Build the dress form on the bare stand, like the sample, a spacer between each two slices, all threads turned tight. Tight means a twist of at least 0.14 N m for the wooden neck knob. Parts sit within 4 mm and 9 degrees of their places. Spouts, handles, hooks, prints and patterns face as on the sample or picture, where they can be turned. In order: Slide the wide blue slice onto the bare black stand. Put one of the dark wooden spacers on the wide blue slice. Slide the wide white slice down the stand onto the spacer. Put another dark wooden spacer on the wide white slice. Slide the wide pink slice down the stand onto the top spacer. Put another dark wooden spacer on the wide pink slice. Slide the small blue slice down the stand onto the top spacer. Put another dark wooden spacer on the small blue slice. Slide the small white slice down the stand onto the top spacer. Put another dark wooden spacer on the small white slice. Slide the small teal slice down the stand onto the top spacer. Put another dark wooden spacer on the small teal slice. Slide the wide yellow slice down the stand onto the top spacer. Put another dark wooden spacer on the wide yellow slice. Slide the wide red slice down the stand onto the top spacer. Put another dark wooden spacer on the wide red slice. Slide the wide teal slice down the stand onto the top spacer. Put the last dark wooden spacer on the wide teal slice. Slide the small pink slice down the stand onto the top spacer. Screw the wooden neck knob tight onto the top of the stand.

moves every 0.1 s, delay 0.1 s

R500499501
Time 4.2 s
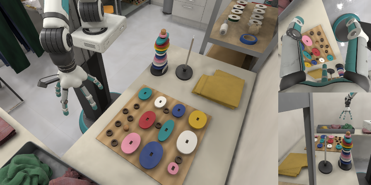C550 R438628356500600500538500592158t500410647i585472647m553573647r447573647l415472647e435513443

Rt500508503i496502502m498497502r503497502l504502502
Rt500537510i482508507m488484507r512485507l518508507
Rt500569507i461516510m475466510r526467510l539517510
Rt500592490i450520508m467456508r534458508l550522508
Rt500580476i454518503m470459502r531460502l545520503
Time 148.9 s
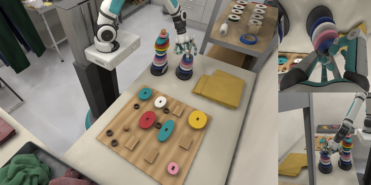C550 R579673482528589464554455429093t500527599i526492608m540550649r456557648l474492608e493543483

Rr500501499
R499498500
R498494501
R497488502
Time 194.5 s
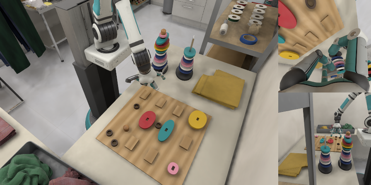C550 R510670408520594526556467576120t500528600i526492608m552571646r448571647l474492608e463534451

R463525472502505498500
R465528474502505498500
R468530476502505499500
R475530481501503500500
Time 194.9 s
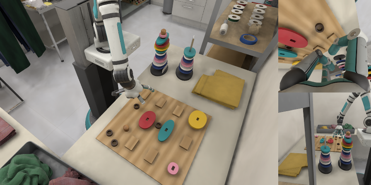C550 R495681396525592529561462570120t500528600i526492608m552571646r448571647l474492608e462539435

R482528488500502500500
R490522494
R496515498
R499507499
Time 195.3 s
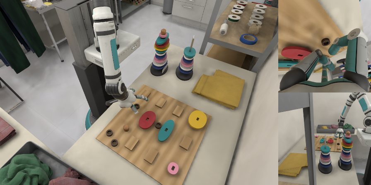C550 R488693391527592529562461568120t500528600i526492608m552571646r448571647l474492608e460546422

hold
hold
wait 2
R500499501
R501499501
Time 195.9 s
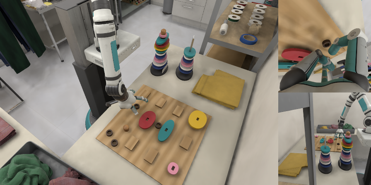C550 R488694390526592529562461568120t500528600i526492608m552571646r448571647l474492608e461547420

hold
hold
hold
Rm496494501r504495501
Rm490486505r510486505
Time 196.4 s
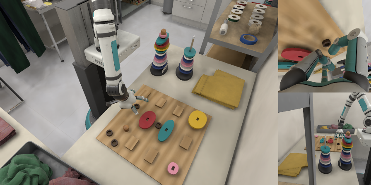C550 R488694391526592529562461568120t500528600i526492608m552571646r448571647l474492608e461547420

Rm490486504r510486504
Rm490487503r509487503
Rm494491501r506492501
Rm495493500r505494500
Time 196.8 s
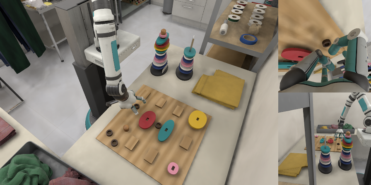C550 R488694391526592529562461568096t500528600i526492608m541556651r459557651l474492608e461547420

Rm496495499r504495499
Rm497495499r504495499
Rm497495499r503495499
Rm497495499r503495499
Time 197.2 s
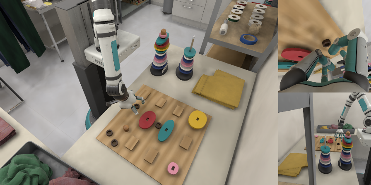C550 R488694391526592529562461568085t500528600i526492608m536549650r464550650l474492608e461547420

Rm497496498r503495499
Rm497496498r503496498
R500500501m497496498r503496498
R499505501r503496498
R499511501m498498499
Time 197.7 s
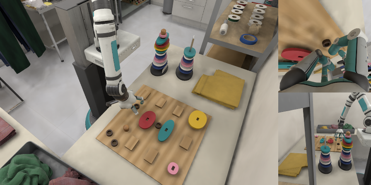C550 R488694391526592529562461568075t500528600i526492608m532543648r468544648l474492608e461547420

R499517500
R500520501
R500518501
R499513501
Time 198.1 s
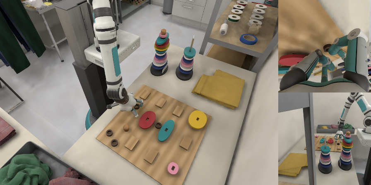C550 R488701391526592529562461568071t500528600i526492608m530542647r470541647l474492608e462551415

R499509500
R500507500
R500504501
hold
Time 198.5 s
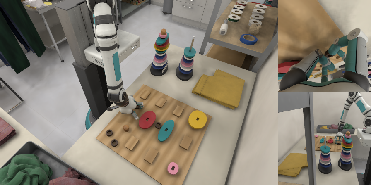C550 R488706391526592529562461568071t500528600i526492608m530542647r470541647l474492608e463554411

hold
hold
Rm494492501r506492501
hold
Rm494492501r506492501
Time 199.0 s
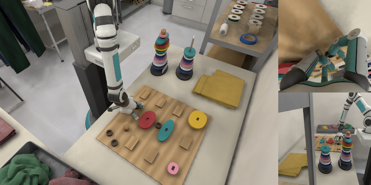C550 R488707391526592529562461568070t500528600i526492608m529541647r470540647l474492608e463555411

Rm494491500r507491500
Rm494491499r507491499
Rm493490499r507491499
Rm493489498
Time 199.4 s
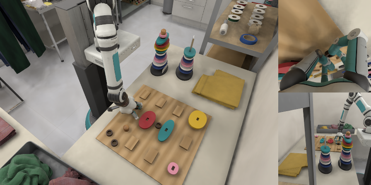C550 R488706391526592529562461568057t500528600i526492608m524533648r476533648l474492608e463554411

Rm492490497
hold
hold
R499496499
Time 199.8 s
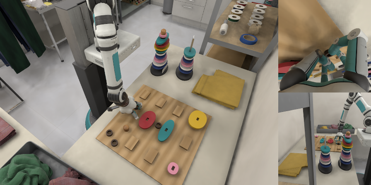C550 R488706391527592529562460568054t500528600i526492608m523530648r476531649l474492608e463554411

R499490499
R500483501
R501477502r506499499
R506467504500501500500m494496498
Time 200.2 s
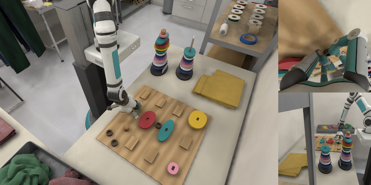C550 R488702391526592529562461568049t500528600i526492608m522524647r475528648l474492608e462552414

R512460507500503500500
R519457510500506500500m494495498
R525457513501508499500m494497499r506498499
R528459514501511499500
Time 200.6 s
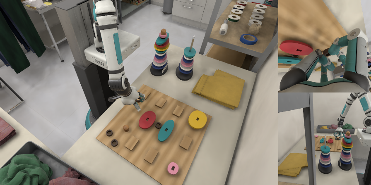C550 R493686393527592527566462565048t500528600i526492608m522521646r476528648l474492608e461542429

R529461515501513499500
R531462516501513499500
R532463517501513499500
R532464517501513499500
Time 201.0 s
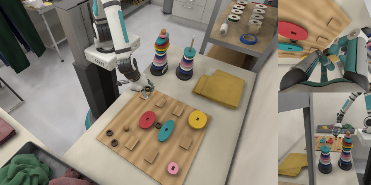C550 R507668400533592522576461551047t500528600i526492608m521520647r475528648l474492608e459534448

R533466518501514499500
R533467519500514499500
R533466520500513499500
R534467520501513498500
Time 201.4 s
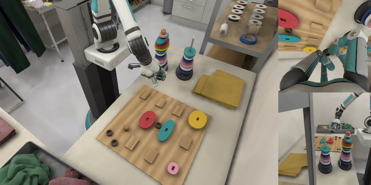C550 R522653407537592514585460534047t500528600i526492608m521520647r475528648l474492608e454531464

R534468520501513498500
R532470520501513499500
R531471521501513499500
R530473521501512499500
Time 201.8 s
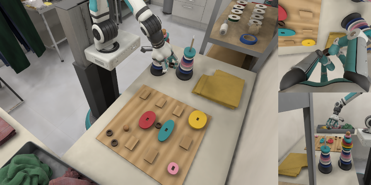C550 R538639416540591507590459517047t500528600i526492608m521520647r475528648l474492608e447531472

R529474521500512499500
R527475522500512499500
R526476523501511498500
R525477523501511499500
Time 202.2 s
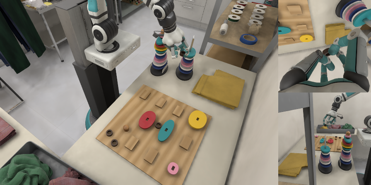C550 R551627426541591499591459500047t500528600i526492608m521520647r475528648l474492608e443531473

R524478524500511499500
R523480527500511499500
R522481529501511499500
R521483531501511499500
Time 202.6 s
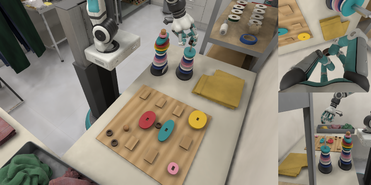C550 R562618437542590492589457485047t500528600i526492608m521520647r475528648l474492608e443531472

R520485533500511499500
R518489537500512499500
R515492540501512499500
R512499542501511499500
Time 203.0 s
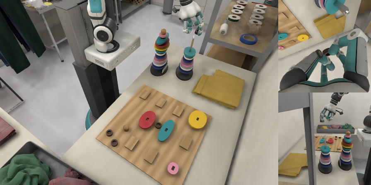C550 R572611452541590484585457469047t500528600i526492608m521520647r475528648l474492608e448531470

R510506543500511499500
R508517542500510499500
R505526538501508499500
R502530527501505500500
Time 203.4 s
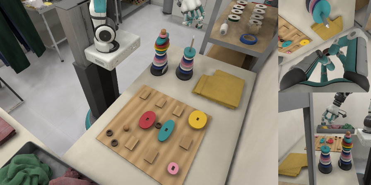C550 R577614471538590477578456456047t500528600i526492608m521520647r475528648l474492608e456531470

R499530516
R498523506501501499500
R498515501
R498507500500500500500
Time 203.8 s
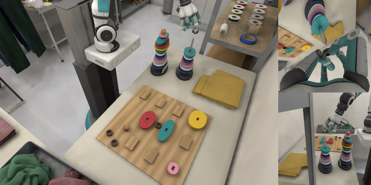C550 R578627480537590476575456452047t500528600i526492608m521520647r475528648l474492608e462532473

R499501500
hold
hold
R499499499
hold
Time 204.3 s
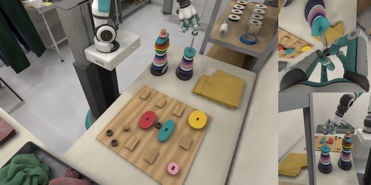C550 R578629480537590476576456452047t500528600i526492608m521520647r475528648l474492608e463532473

hold
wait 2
R498499498
hold
R499499499
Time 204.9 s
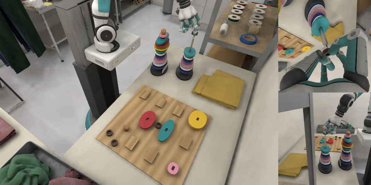C550 R578629480537590476576456452047t500528600i526492608m521520647r475528648l474492608e463532473

hold
hold
R499500500501500499500
R499501500502500498500
R499501499502500497500
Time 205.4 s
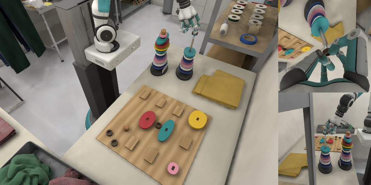C550 R578629480538590477575456451047t500528600i526492608m521520647r475528648l474492608e463532473

R499502499502500497500
R499505499501500498500
R499507500
R499508500
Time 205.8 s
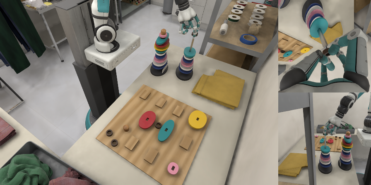C550 R578631480541589479574454450047t500528600i526492608m521520647r475528648l474492608e462532472

R499508499
R499509499
R499509499
R499510499
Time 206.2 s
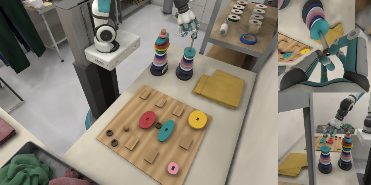C550 R578635480541589478574454450047t500528600i526492608m521520647r475528648l474492608e464532473

R499512499501500499500
R499520500
R498529500
R499534500
